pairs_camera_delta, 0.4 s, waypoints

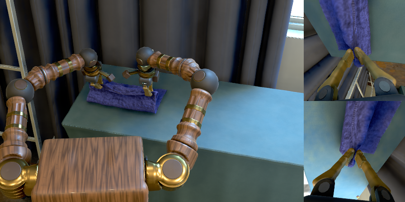R -12 -39 1954, 6 61 79, 24 -78 59, 3. L -220 -71 1992, 10 44 89, -22 88 -41, 3. Camera 2041, 0 -78 -63

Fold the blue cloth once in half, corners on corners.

R: position x=+18 y=+2 z=+75 rotation rx=+6.8 ry=+1.3 rz=-1.5 grip=-3 | L: position x=+17 y=+3 z=+73 rotation rx=+12.4 ry=+2.2 rz=-2.8 grip=+1
